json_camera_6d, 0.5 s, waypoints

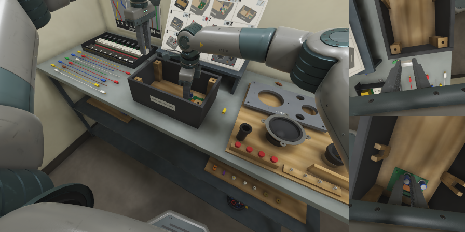R 53 -80 688, 0 64 77, 25 -74 62, 16. L -127 -296 690, 0 64 77, -50 67 -56, 29. Base. Camera 1328, 0 -64 -77
{"right": {"position": [0.053, -0.080, 0.688], "rotation": [-0.967, -0.196, 0.163, 0.255, -0.742, 0.621], "gripper": 0.016}, "left": {"position": [-0.127, -0.296, 0.690], "rotation": [0.869, 0.381, -0.317, -0.495, 0.666, -0.558], "gripper": 0.029}, "base": [0.000, 0.000, 0.000]}

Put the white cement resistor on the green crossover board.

{"right": {"position": [0.052, -0.076, 0.693], "rotation": [-0.967, -0.197, 0.162, 0.255, -0.742, 0.621], "gripper": 0.000}, "left": {"position": [-0.127, -0.296, 0.691], "rotation": [0.869, 0.381, -0.317, -0.495, 0.666, -0.557], "gripper": 0.019}, "base": [0.000, 0.000, 0.000]}
